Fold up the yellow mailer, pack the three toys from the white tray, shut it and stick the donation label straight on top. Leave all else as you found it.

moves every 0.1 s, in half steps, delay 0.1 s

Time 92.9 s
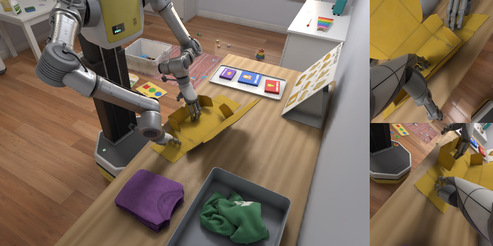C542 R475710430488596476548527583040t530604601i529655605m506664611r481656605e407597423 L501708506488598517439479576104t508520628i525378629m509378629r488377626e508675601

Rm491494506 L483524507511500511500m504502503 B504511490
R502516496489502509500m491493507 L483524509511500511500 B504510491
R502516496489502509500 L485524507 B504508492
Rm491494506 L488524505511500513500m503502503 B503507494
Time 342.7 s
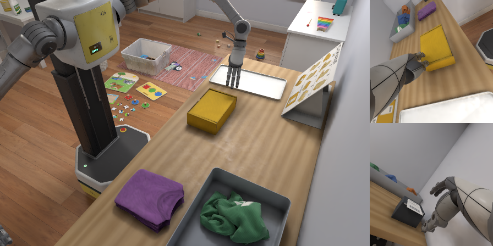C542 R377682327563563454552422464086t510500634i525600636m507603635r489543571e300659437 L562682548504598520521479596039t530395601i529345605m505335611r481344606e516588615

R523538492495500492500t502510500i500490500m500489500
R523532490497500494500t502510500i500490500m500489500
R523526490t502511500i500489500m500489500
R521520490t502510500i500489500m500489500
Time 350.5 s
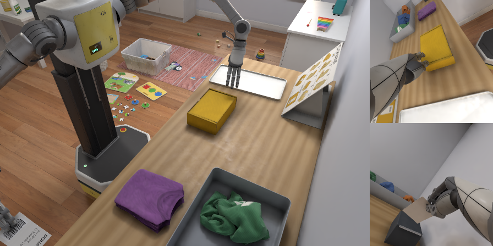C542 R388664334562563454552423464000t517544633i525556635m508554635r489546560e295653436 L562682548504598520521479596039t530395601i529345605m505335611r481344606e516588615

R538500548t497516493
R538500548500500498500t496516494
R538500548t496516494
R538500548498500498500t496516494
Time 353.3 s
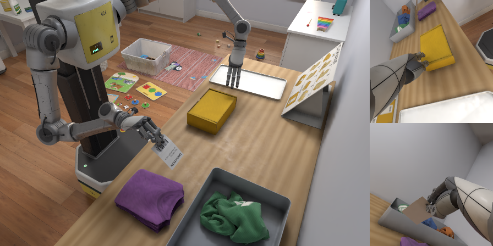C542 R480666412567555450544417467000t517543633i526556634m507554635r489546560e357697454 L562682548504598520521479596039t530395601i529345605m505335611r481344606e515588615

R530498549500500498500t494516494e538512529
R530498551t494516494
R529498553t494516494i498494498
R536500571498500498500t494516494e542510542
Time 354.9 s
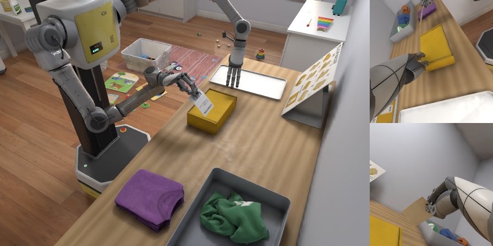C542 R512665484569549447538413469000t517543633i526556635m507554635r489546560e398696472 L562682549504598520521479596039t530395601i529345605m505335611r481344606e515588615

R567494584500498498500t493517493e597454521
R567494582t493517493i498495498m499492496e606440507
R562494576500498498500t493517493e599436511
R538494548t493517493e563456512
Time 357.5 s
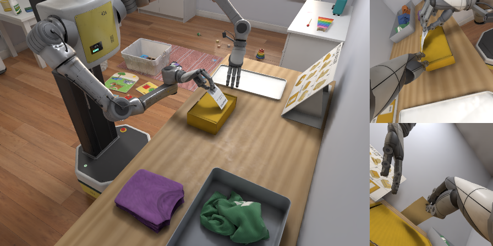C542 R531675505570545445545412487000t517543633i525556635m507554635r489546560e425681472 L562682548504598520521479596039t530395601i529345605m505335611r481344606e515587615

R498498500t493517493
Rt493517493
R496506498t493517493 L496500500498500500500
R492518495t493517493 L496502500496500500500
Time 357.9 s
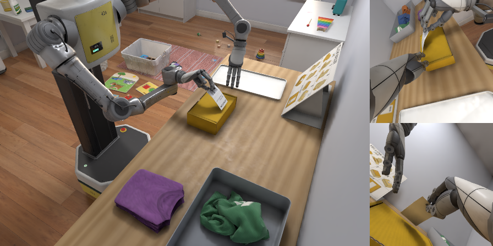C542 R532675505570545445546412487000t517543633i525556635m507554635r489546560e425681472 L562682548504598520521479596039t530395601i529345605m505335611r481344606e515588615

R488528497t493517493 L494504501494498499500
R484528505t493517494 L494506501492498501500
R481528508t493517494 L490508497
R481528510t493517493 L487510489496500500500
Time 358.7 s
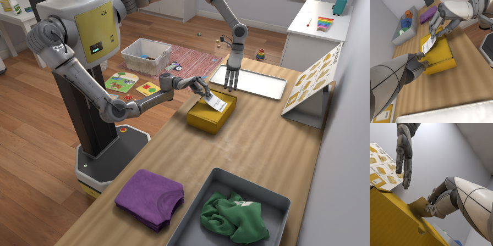C542 R527687507570545445546412487000t517543633i525556635m507554635r489546560e420685474 L558688543503599514522486597039t530395601i529345605m505335611r481344606e516592614

R494512501t493516493 L481516466498504500500
Rt493516494 L489506483
Rt493516494
Rt493517494
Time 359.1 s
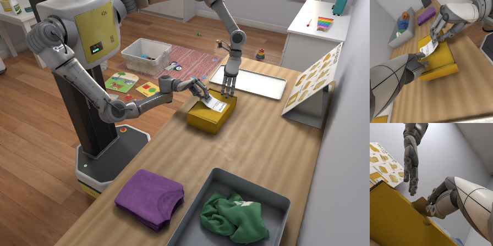C542 R526689507570545445546412487000t517543633i525556635m507554635r489546560e419685474 L556691537503599513524486596039t530395601i529345605m505335611r481344606e517594612

Rt493517493
Rt493517493 L496498498
Rt493516493
R496496498t493516493 L496498496
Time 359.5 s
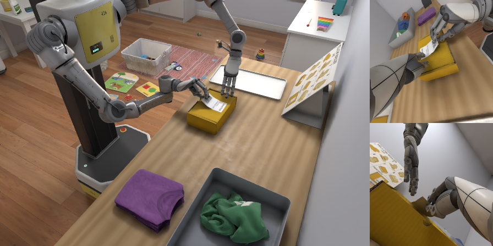C542 R526689507570545445546412487000t517543633i525556635m507554635r489546560e419685474 L556691537503599513524486596039t530395601i529345605m505335611r481344606e517594612

Rt493516493 L496498496
Rt493516493
Rt493516493
Rt493516494
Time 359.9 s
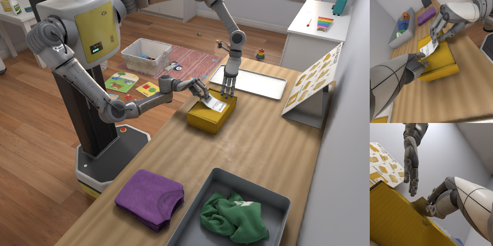C542 R526689507570545445546412487000t517543633i525556634m507554635r489546560e419685474 L556691536503599513524486596039t530395601i529345605m505335611r481344606e517594611

Rt493517494
R498498502t493517494 L493498491
R498498502498502500500t493517493 L486500479502502500500
R496498504t493516493e512492503 L481504470
R496498504500504500500t493516493e516490501 L481504470
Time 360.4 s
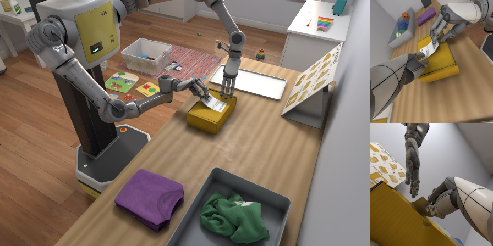C542 R526689507570545444546412487000t517543633i525556635m507554635r489546560e419685474 L555691535503599514525486596039t530395601i529345605m505335611r481344606e518594610

Rt493516493e514492501 L481504470
Rt493516493 L479504470
Rt493516493 L482508474
Rt493516494 L486512481
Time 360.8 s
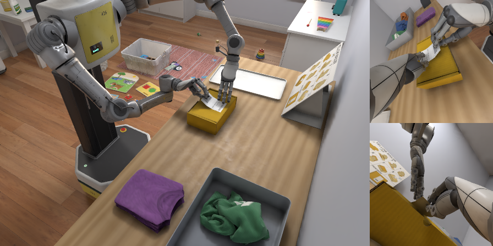C542 R526689508569545443546412486000t517543633i525556635m507554635r489546560e421684474 L551693528503599514525486596039t530395601i529345605m505335611r481344606e519595605

Rt493516494 L491520489
Rt493516494 L494526497
Rt493517493 L494516501
R500500500t493517493m498492495e508492495 L488500505
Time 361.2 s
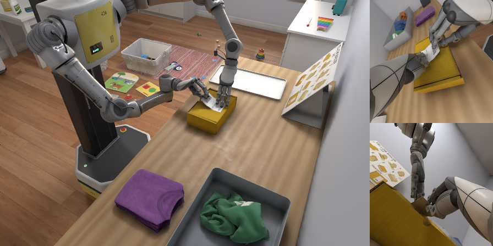C542 R526689508569545443546412486000t517543633i525556634m507554635r489546560e421684474 L550697526503599513525487596041t530395601i529345605m505332608r481344606e519598604

R500500498t493517493e510490495 L475496510
Rt493517494 L466496517
R498500498t493516493m500492496 L466500519m502503503
Rt493516493 L471502515502502500500m502503503
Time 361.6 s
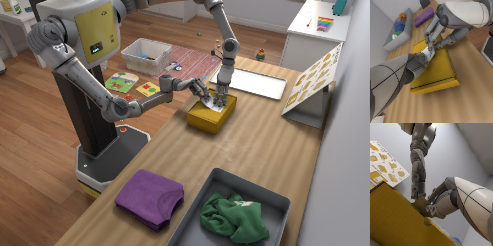C542 R526689508569545443546412486000t517543633i525556634m505554635r489546560e422683474 L546697528503599513525487596040t530395601i529345605m503333608r481344606e518596607

Rt493517493 L479508510m502503503
Rt493517494 L485512507m502503504
Rt493517494 Lm504504504
Rt493517494 L494508503i501502502m505504505
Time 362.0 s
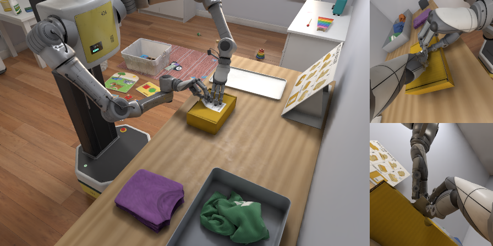C542 R526689508569545443546412486000t517543633i525556634m506554635r489546560e422683474 L542697530503599512525488596041t530395601i528344603m502332607r481344606e518595610

Rt493517493 Lm505506507
Rt493517493 Lm506504506
Rt494515494i499494498m500492496 Li502502503m506506507
R498496498t497507498i500497499m500496498 Li502503503m506507508
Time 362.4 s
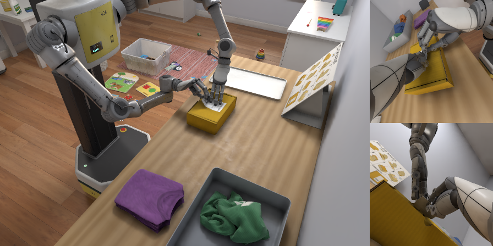C542 R526689508569545443546412486000t517543633i525556635m506554635r489546560e422683474 L542698530503599511524489596041t530395601i528344603m502332607r481344606e518596611

R500492498t500499500i499500500m499500500 Lm507507508
R502490496i500501500m499501500 Li501503503m506507508
R502490496t500499500 Lm507508508
R502490496i500503500m500501499 Li501503504m506507508
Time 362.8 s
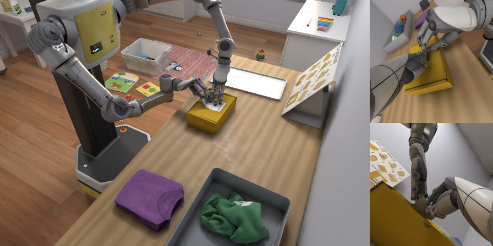C542 R526688508569545443546412486000t517540634i525555634m506555636r489546560e423683473 L542698530503599511524489596040t530395601i529345604m504332608r481344606e518596611

R502490496t500500499i500504500m500502499 Li501502503m506508508
R504490496t500497499i501509501m500507500r500499502 Li501501502m505508509
R502490496t499492499i501513501m500514500r500499505 Lm505509509
R502486496t498488499i500513501m501516500r500499506 Li500501501
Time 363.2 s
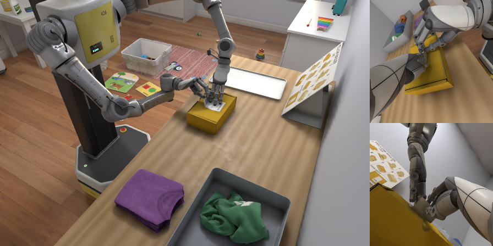C542 R527687507569545443546412486006t516537634i525559634m506558635r489546560e423682473 L542698530503599511524489596040t530395601i530346606m505333608r481344606e518596611

R505484494t498488499i500510500r500499506 Li500503503m504509510
R509480493t499490499i500505500r500499506 Lm504509510
R511476493r500499505 Li499500500
R509472493 Li499500499m502510510
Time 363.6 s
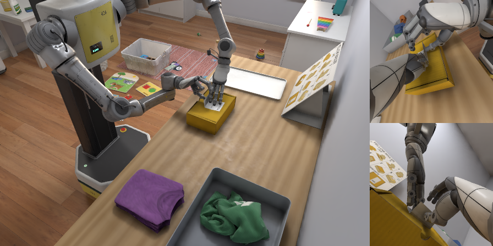C542 R529684506569545443546412486037t514521633i526573635m507574635r489544568e424681473 L542698530503599511525489596039t530395601i530348608m507333609r481344606e518596611

R505468492t501505500 Lm501510510
R502462496t501509500 Li500499498m500510510
R500460498t502512500 Lm499509509
R493460493t503515500 Lm499509509
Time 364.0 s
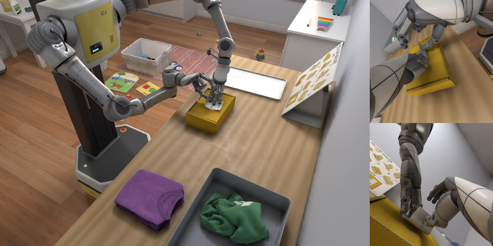C542 R531678505569545443546412486046t512512634i526574635m507574635r489544571e426679471 L542697530503599510525490596040t530395601i528343602m507335611r481344606e518596611

R483460482504498500500t503519499e500494474 Li501504505
R465464459508498503500t504521499e482502450 Li503506508m497507507
R444470433512498505500t503519498e458512432 Li504506508m497506506
R431474420516496505500t503519497e441516422 Li504503504m496508509
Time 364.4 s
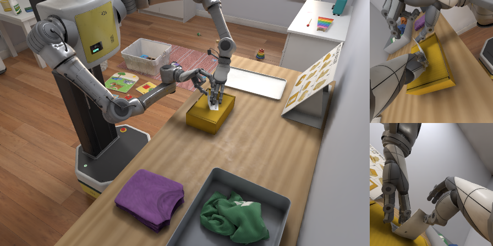C542 R527671499569548446547414483037t514521635i526574635m507574635r489544571e422680461 L541697530502600509526490596041t530395601i528345604m510332607r481344606e518596612

R427476417516496505500t503515497e437512422 Lm495510511
R429482415515498507500t501504499e432510426 Li500499499
R431482416515498507500t500498500e430506430 Lm496507508
R431482416517498508500t499495501e426500429 Li499499498
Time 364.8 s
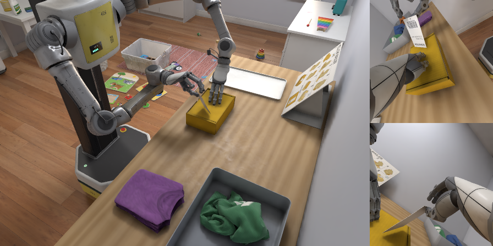C542 R514667484568556453551418476021t516537632i526574635m507574635r489544571e411682449 L541697530503599510526489596039t530395601i530347606m506335611r481344606e518596611

R431482416515498507500t499494501e424494431
R449486439512498505500t499493501e444494451
R476494472t499494501 Lm497508508
Rt499494501 L500508500m497508508
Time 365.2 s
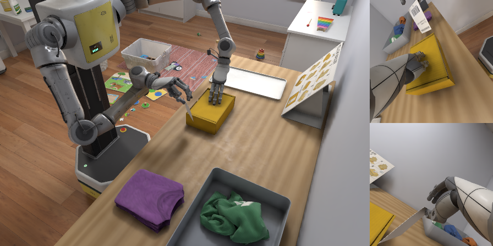C542 R501663469567564462556423469027t515531633i526574635m507574635r489544571e397681435 L541697530503599510526489596039t530395601i529346604m505335611r481344606e518596611

hold
Rt499497501 Lm497506506
hold
Lm496506506
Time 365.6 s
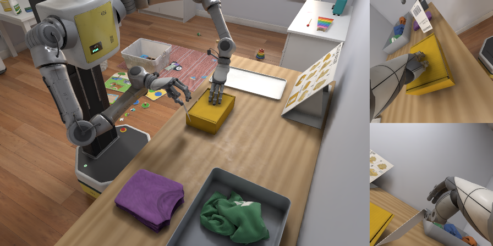C542 R500663468566564462556423468033t514525634i526574635m507574635r489544571e396681435 L541697530503599510526490596039t530395601i529346604m505335611r481344606e518597611

R498502500 Lm496507506
hold
hold
Rt500501499 Lm497508508
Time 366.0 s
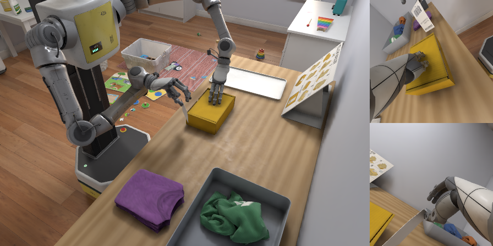C542 R500664468566564462556423468034t514524635i526574635m507574635r489544571e396681435 L541698530503599510526489596039t530395601i529346604m505335610r481344606e518597611

hold
R496498496498504498500 L500502500
R491490491496514496500t500501500 L500490500
R485484485495522492500 L498478498m497508508
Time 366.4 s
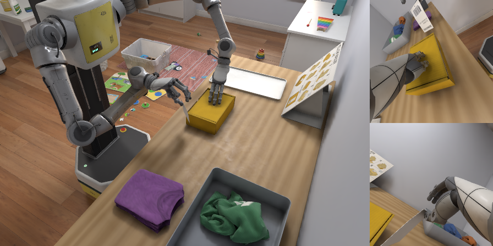C542 R500664468566564461555423468033t514525634i526574635m507574635r489544571e396682435 L541697530503599510526489596039t530395601i529346604m505335610r481344606e518596611

R483480484493526489500 L497470494506500499500m497507507
R483482482491528489500 L491466485506502499500
R483482482491528489500e520502520 L484466473506504499500m502495496
R484484480491528491500e521500516 L479470460506506497500m503493493
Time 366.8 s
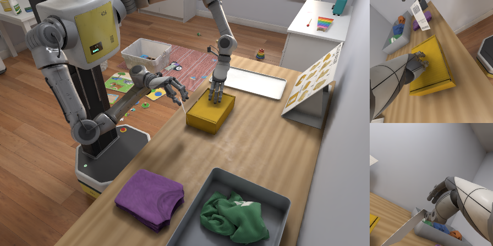C542 R497660464562557447544418463032t514526634i526574635m507574635r489544571e399684440 L541692529504599513527486595035t530395601i529346604m501343618r481344606e518591609

R483488482493526491500e516504522 L476472454506508497500m503493493
R483492482493526489500e507516535 L476472452504508498500m501496496
R485494483493526489500e500524544 L474470454504508498500
R485496485493526491500e498526548 L474472456504508498500m500499499
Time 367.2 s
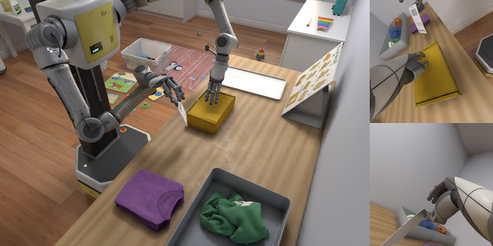C542 R494657459554549431529413460032t515526634i526574635m507574635r489544571e401687448 L536686519506598517532482593039t530395601i529346604m504335611r481344606e518584598

R485496485493526491500e498520544 L474472454504508498500
R485498483493524491500e503510530 L476474454504508498500
R486498481491524489500 L476474454504508498500
R486500481491524491500 L476472454504508498500
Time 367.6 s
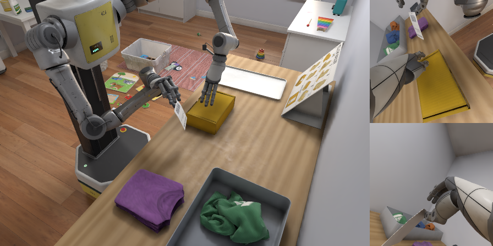C542 R491657456544543421518410461032t515526634i526574635m507574635r489544571e401689454 L532681511508598520536479591039t530395601i529346604m504334610r481344606e518581591

R485498483493524491500 L476472454504508498500
R487496485495524492500 L476472454504508498500
R487496483493526489500e514504525 L474472454504508498500
R487498483493526489500e509508531 L476472454504508498500
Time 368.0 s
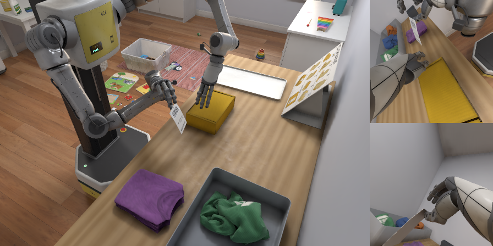C542 R488656451531535412503407464032t515526634i526574635m507574635r489544571e404690458 L527675500511597523542475587039t530395601i529346604m504334610r481344606e516576579

R485498483493524491500e510506527 L476474456504508498500
R487498485495520493500t500499501e508502523 L477476460502508498500
R493498491496512496500e507502515 L486484477
R496498498e503500506
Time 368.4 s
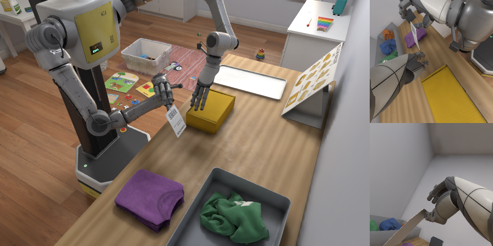C542 R485656447518529406492405469033t514525634i526574635m507574635r489544571e405691463 L523670491513596524547472584039t530395601i529346604m504334610r481344606e514573571

L498498502
hold
hold
hold
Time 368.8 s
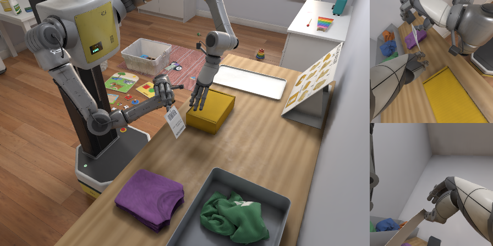C542 R485656447518529406491405469033t514525635i526574635m507574635r489544571e405691463 L523670491513596524547473584039t530395601i529346604m504334610r481344606e514573571

Rt500501499 L498500502
hold
Rt500500499
hold
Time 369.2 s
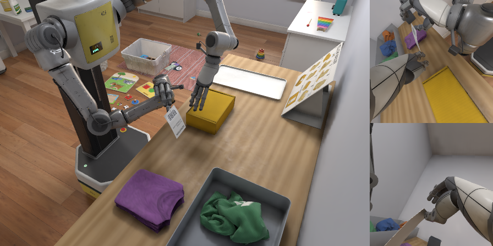C542 R485656447518529406492405469032t514526634i526574635m507574635r489544571e405691463 L523670491513596524547473584039t530395601i529346604m504334610r481344606e514573572

hold
hold
hold
Lt499505505i499500501
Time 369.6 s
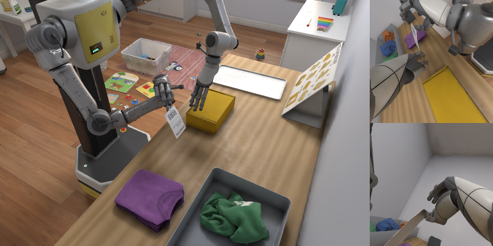C542 R485656447518529406492405469033t514525634i526574635m507574635r489544571e405691463 L523670491513596524547473584039t530395601i529346604m504334610r481344606e514573572

Lt492534526i498503503m501503502r501501500
Lt484577536i497508506m501511504r503504502
Rt500501500 Lt479615520i497510506m502515502r505505501
Lt483609494i498507503m501518499r506510502
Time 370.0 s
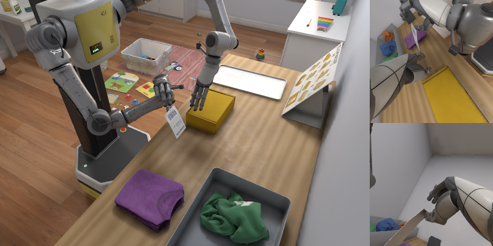C542 R485656447518529406492405469033t514525634i526574635m507574635r489544571e405691463 L523670491513596524547473584079t520442632i527351609m505342614r483347607e514573572

Lt490574481i499505502r505506499
Lt496536482r503503499
Rt500500501 Lr501503500
Lr500503501
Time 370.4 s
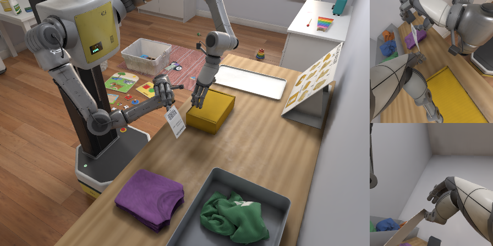C542 R485656447518529406492405469032t515526634i526574635m507574635r489544571e405691463 L523670491513596524547473584104t506533621i525358612m506357612r489354607e514573572

Lt500503496
hold
Lt500501499
hold
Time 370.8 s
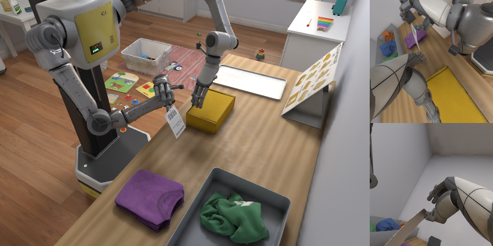C542 R485656447518529406492405469032t514526635i526574635m507574635r489544571e405691463 L523670491513596524547473584104t506539615i525358612m506357612r489357608e514573572

hold
Rt500499499
hold
B500501500
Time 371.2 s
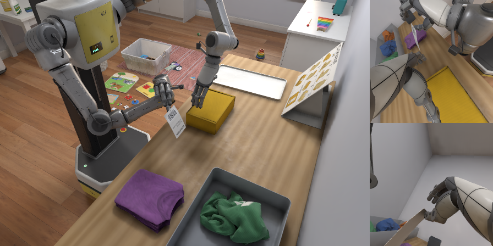C542 R485656447518529406492405469032t514526634i526574635m507574635r489544571e405691463 L523670491513596524547473584104t506539615i525358612m506357612r489357608e514573572

B500503500
B501504500
B501505500
B501506500
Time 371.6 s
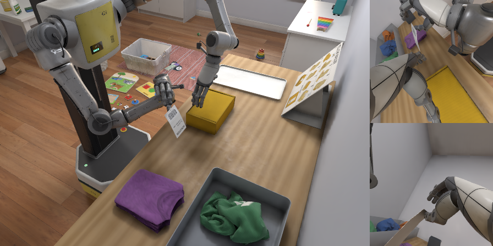C542 R486656448518529406492405469033t514525634i526574635m507574635r489544571e406691464 L524670492513596524547473584104t506539615i525358612m506357612r489357608e515573573

B501507500
Rt500501500 B502508500
B502509500
B502510500
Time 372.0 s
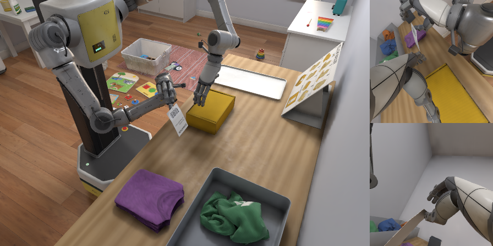C542 R488656451518529406491405469033t514525634i526574635m507574635r489544571e408691466 L526670494513596524547472584104t506539615i525358612m506357612r489357608e517573575

B502511500
Rt500500501 L498498502 B502511500
B501511500
B501511500
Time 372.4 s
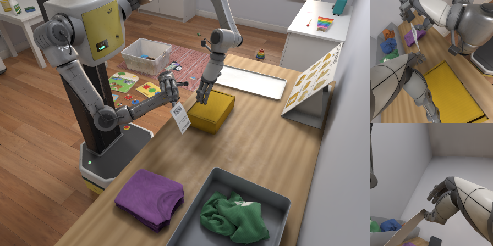C542 R491656454518529406492405469032t514525634i526574635m507574635r489544571e410691469 L529670498513596524547473584104t506539615i525358612m506357612r489357608e520573578

B502510500
B502510500
B502510500
B502509500
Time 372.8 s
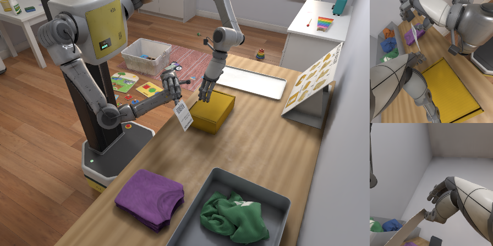C542 R494656458518529406492405469032t514526635i526574635m507574635r489544571e414691474 L532670502513596524547473584104t506539615i525358612m506357612r489357608e523573582

B501508501
Rt500500499 B501507501
B501506500
B501505500
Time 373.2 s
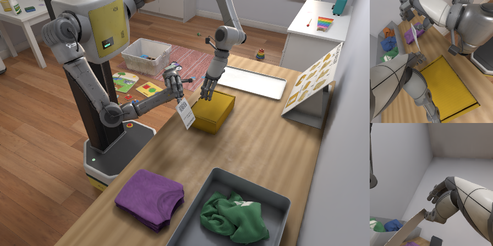C542 R496655461518529406492405469032t514526634i526574635m507574635r489544571e416691476 L534670505513596524547473584104t506539615i525358612m506357612r489357608e525573585

Rt500499500 B501504500
B500503500
hold
hold
